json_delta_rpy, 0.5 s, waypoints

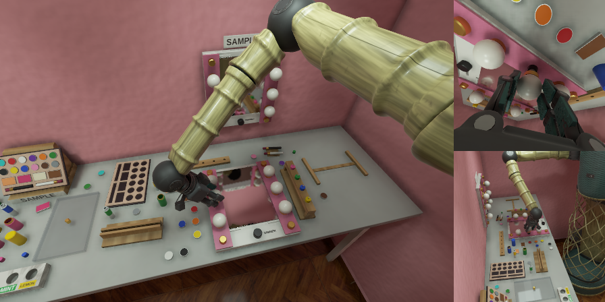R 577 -283 897, -19 -50 -85, 94 -34 0, 44. Camera 284 7 1541, 43 -55 -72, -79 -61 0

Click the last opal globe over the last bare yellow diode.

{"arm": {"position": {"x": -1.4, "y": 0.7, "z": -19.0}, "rotation": {"roll": 0.2, "pitch": -0.4, "yaw": 7.1}, "grip": 0.30}}
